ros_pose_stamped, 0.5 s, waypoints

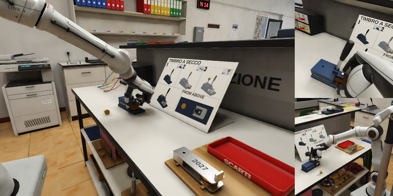R 602 286 40, -10 33 -94, 96 27 -1, 35, tips 21 28 176, 21 106 178, 9 62 105, -14 57 94, -30 55 85. Base. Camera 363 -492 323, 35 89 -29, 93 -37 -1
pose: {position: {x: 0.6021, y: 0.2860, z: 0.0400}, orientation: {x: -0.597, y: -0.783, z: -0.102, w: 0.142}}
gripper: {position: 0.0349}
thumb: {thumb_x: 0.0208, thumb_y: 0.0276, thumb_z: 0.1765}
index: {index_x: 0.0211, index_y: 0.1057, index_z: 0.1778}
middle: {middle_x: 0.0092, middle_y: 0.0619, middle_z: 0.1050}
ring: {ring_x: -0.0140, ring_y: 0.0572, ring_z: 0.0937}
little: {little_x: -0.0301, little_y: 0.0553, little_z: 0.0847}
base: {forward: 0.0000, left: 0.0000, turn_left: 0.000}

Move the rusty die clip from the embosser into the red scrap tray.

pose: {position: {x: 0.6023, y: 0.2859, z: 0.0403}, orientation: {x: -0.597, y: -0.783, z: -0.102, w: 0.142}}
gripper: {position: 0.0235}
thumb: {thumb_x: 0.0210, thumb_y: 0.0340, thumb_z: 0.1765}
index: {index_x: 0.0213, index_y: 0.0987, index_z: 0.1779}
middle: {middle_x: 0.0092, middle_y: 0.0619, middle_z: 0.1052}
ring: {ring_x: -0.0144, ring_y: 0.0566, ring_z: 0.0929}
little: {little_x: -0.0301, little_y: 0.0556, little_z: 0.0843}
base: {forward: 0.0001, left: -0.0001, turn_left: 0.000}
